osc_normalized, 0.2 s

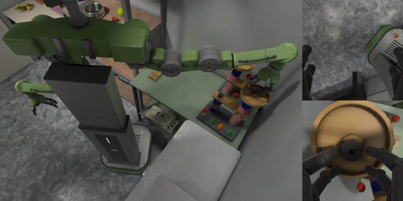R 93 -827 1143, 0 0 -100, 31 95 0, 41, tips 18 -28 146, 18 29 147, -18 28 147, -18 -29 147. L 11 507 843, 0 0 -100, 51 -86 0, 126, tips 18 74 147, 18 -74 147, -18 -74 147, -18 74 147. Base. Camera -546 -357 1942, 53 9 -84, 12 -99 -3

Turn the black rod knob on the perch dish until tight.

[-0.005, 0.050, -0.002, -0.003, -0.002, 0.688, 0.35, 0.000, 0.000, 0.000, 0.000, 0.000, 0.000, 0.000, 0.000, 0.000, 0.000, 0.000, 0.000, 0.000, 0.000, 0.000, 0.000, 0.000, 0.000, -1.00, 0.000, 0.000, 0.000, 0.000, 0.000, 0.000, 0.000, 0.000, 0.000, 0.000, 0.000, 0.000, 0.000, 0.000, 0.000]
